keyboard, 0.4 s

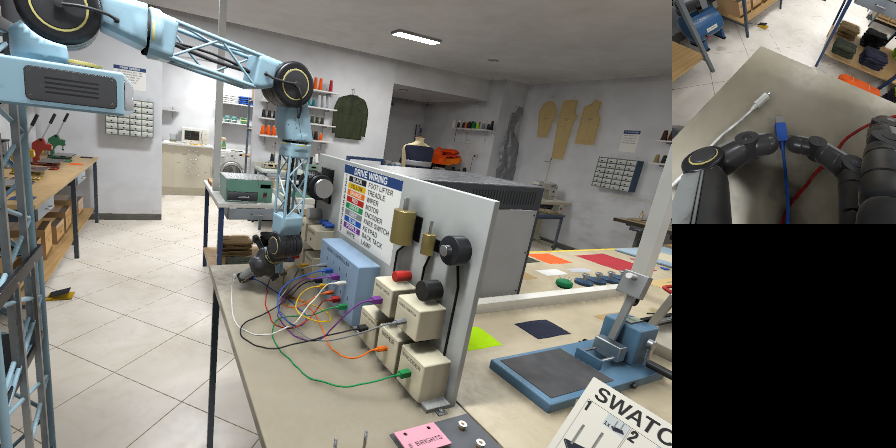R -238 542 1287, -44 67 59, 71 -14 69, 8, tips 0 -19 159, 30 116 165, 0 13 160, -30 118 163. Base. Camera 565, 3 24 97, 99 -11 0

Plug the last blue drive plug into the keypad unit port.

> r26 x8 thumb 0 2 -1 index 0 -2 2 middle 0 -4 -2 ring 0 -4 3
